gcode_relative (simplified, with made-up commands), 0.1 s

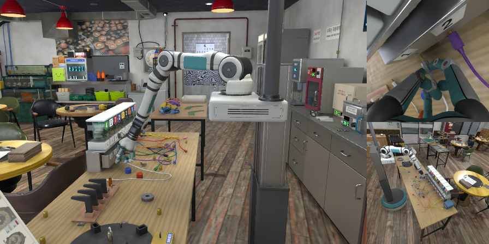R 684 -236 866, 47 17 -87, -88 -2 -48, 39, tips 0 28 100, 14 -1 145, 16 22 108, -16 22 109, -13 -2 144. Base. Camera 141 1248 1418, 11 -97 -21, -99 -12 -1

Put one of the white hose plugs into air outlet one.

G91 G1 X-0.3 Y0.4 Z0.7 A0.0 B-0.1 C0.0 S38.7
